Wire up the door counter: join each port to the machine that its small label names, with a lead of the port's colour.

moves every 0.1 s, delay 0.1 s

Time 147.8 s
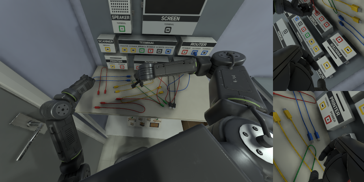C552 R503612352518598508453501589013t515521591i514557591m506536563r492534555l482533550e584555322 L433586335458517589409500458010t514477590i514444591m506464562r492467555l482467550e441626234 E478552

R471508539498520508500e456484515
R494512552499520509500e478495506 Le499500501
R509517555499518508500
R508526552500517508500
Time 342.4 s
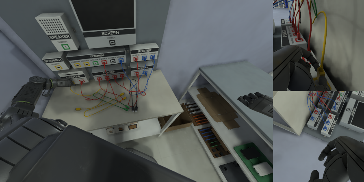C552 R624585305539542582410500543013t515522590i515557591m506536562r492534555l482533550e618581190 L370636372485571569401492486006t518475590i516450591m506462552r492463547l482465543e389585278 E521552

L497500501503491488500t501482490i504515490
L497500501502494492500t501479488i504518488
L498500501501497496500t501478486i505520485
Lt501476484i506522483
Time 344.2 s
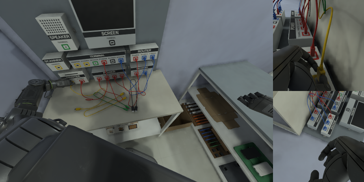C552 R624586305539542582410500543013t515522590i515557591m506536562r492534555l482533550e617581190 L369636373487571569403506476005t519473590i515449592m506462552r492463547l482465543e390588280 E521552

L497500508
L497501507
hold
hold
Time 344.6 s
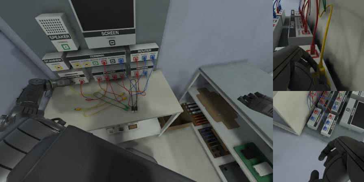C552 R624586305539542582410500543013t515522590i515557591m506536562r492534555l482533550e617581190 L369636375487571569403506476005t519473591i515449592m506462552r492463547l482465543e391587282 E521552

hold
hold
hold
Lt498476483i506524480
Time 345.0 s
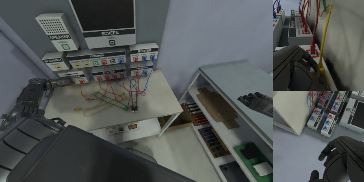C552 R624586305539542582410500543013t515522590i515557591m506536562r492534555l482533550e617581190 L369636375487571569403506476005t519473591i515449592m506462552r492463547l482465543e391587282 E521552

hold
hold
hold
hold
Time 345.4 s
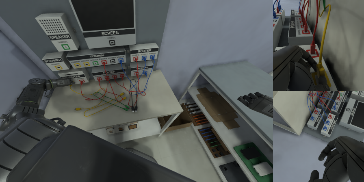C552 R624586305539542582410500543013t515522590i515557591m506536562r492534555l482533550e617581190 L369636375487571569403506476005t518473591i515449592m506462552r492463547l482465543e391587282 E521552

hold
hold
L499500502
hold
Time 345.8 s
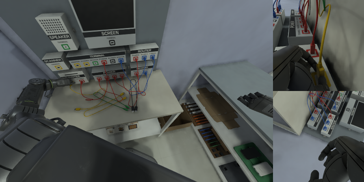C552 R624586305539542582410500543013t515522590i515557591m506536562r492534555l482533550e617581190 L369636375487571569403506476006t517473591i515449592m506462552r492463547l482465543e391587282 E521552

hold
hold
hold
hold
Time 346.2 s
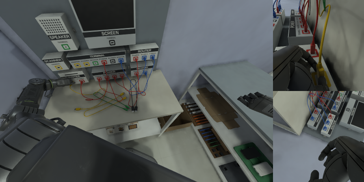C552 R624586305539542582410500543013t515522590i515557591m506536562r492534555l482533550e617581190 L369636375487571569403506476006t517473591i515449592m506462552r492463547l482465543e391587282 E521552

hold
hold
hold
hold
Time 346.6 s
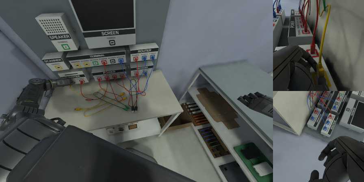C552 R624586305539542582410500543013t515522590i515557591m506536562r492534555l482533550e617581190 L369636375487571569403506476006t516473591i515449592m506462552r492463547l482465543e391587282 E521552

hold
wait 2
L499502502501500503500
L499503502502500507500e497498494
L499502502502500508500
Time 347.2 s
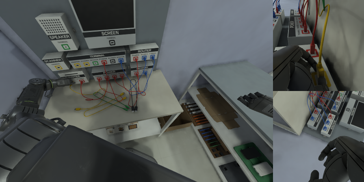C552 R624586305539542582410500543013t515522590i515557591m506536562r492534555l482533550e617581190 L369636375486570570403504476006t516473591i515449592m506462552r492463547l482465543e391587282 E521552

L499502503500500507500
L499501503496500502500
L498500503494500497500
L498501503498500494500
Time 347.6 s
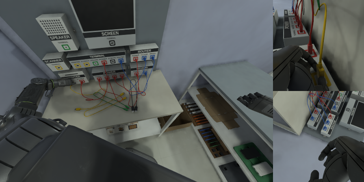C552 R624586305539542582410500543013t515522590i515557591m506536562r492534555l482533550e617582190 L369637375482570569403498476006t516473591i515449592m506462552r492463547l482465543e390587280 E521552

L498502503505500494500t499476482
L498503502509500499500
L499503502509500504500
L499502503503500507500
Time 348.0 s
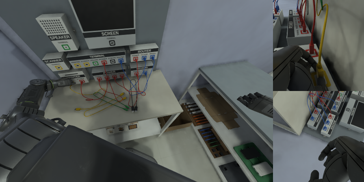C552 R624586305539542582410500543013t515522590i515557591m506536562r492534555l482533550e617582190 L369637375485567572403503477006t515473590i515448592m506462552r492463547l482465543e391588282 E521552

L499501504496499506500
L499499505491499501500
L499499505491499496500
L498500504497500494500
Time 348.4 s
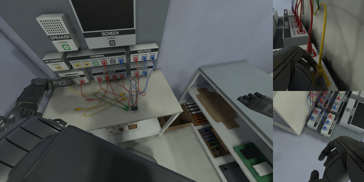C552 R624586305539542582410500543013t515522590i515557591m506536562r492534555l482533550e617582190 L369637375481570569403498476006t515473590i515448591m506462552r492463547l482465543e390587280 E521552

L498502503504500495500
L498502503505500499500t502476484i505525480
L499502503503500502500
hold
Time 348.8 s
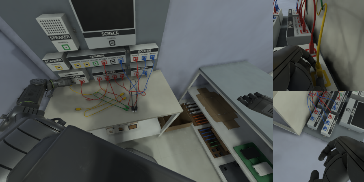C552 R624586305539542582410500543013t515522590i515557591m506536562r492534555l482533550e617582190 L369637375484569571403503476005t513473590i516448591m506462552r492463547l482465543e391588282 E521552

L499501502500500502500
hold
hold
hold
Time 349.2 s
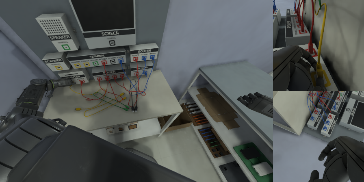C552 R624586305539542582410500543013t515522590i515557591m506536562r492534555l482533550e617582190 L369637375483568571403501476005t513473590i516448591m506462552r492463547l482465543e390588281 E521552

L499502503502500497500
L499503503504500494500
L499503503504500496500
L499502504501500500500
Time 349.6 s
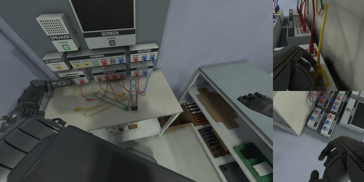C552 R624586305539542582410500543013t515522590i515557591m506536562r492534555l482533550e617582190 L369637375486567573403505476005t513473590i516448591m506462552r492463547l482465543e391588282 E521552

L499502504497500500500
L499501504494500497500
L498502504498500494500
L499502504504500495500
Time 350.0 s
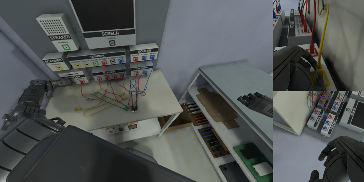C552 R624586305539542582410500543013t515522590i515557591m506536562r492534555l482533550e617582191 L369637376487569571403506476005t513473590i516448591m506462552r492463547l482465543e392588283 E521552

L499503504509500499500
L499504504509500504500t504476484
L499503504503500506500
L499501504495500506500
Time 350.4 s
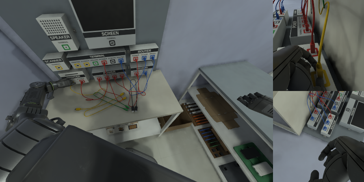C552 R624586305539542582410500543013t515522590i515557591m506536562r492534555l482533550e617582190 L369637376487563577403509477005t513473590i516448591m506462552r492463547l482465543e393590283 E521552

L499500504491500501500
L499500504491500496500
L499501504497500494500
L499502503504500495500
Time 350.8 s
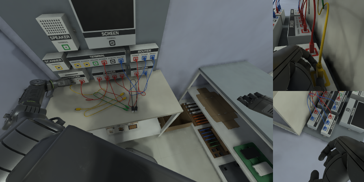C552 R624586305539542582410500543013t515522590i515557591m506536562r492534555l482533550e617582190 L369637376487569571403507476005t513473590i516448591m506462552r492463547l482465543e392588284 E521552

L499502503505500499500
L500502502503500502500
L500501502500500503500
L500501501e496497494
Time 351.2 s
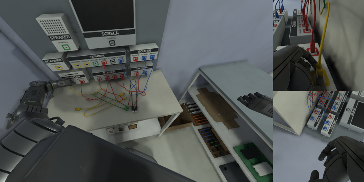C552 R624586305539542582410500543013t515522590i515557591m506536562r492534555l482533550e617582190 L368637376488566574403509477005t513473590i516448591m506462552r492463547l482465543e393589285 E521552

Le497497496
hold
Lt505476484
hold
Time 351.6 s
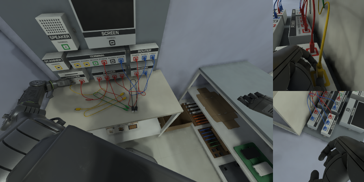C552 R624586305539542582410500543013t515522590i515557591m506536562r492534555l482533550e617581190 L369637376487566574403508476005t513473590i516448591m506462552r492463547l482465543e392588283 E521552

hold
L500500501t502487494i502515492
L500499500t499500500i500501500
Lt500501500i500499500
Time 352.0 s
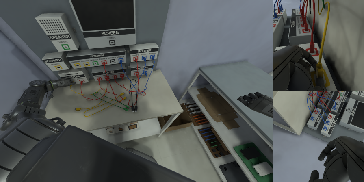C552 R624586305539542582410500543013t515522590i515557591m506536562r492534555l482533550e617581190 L369637376487566574403508476006t513473590i515448592m506462552r492463547l482465543e392588283 E521552

L500499500499500500500t500502500i501498500
L501500496494501500500t500502500i500497500
L502500491488502500500t500503500i500497500
L503501486481503500500t500503500
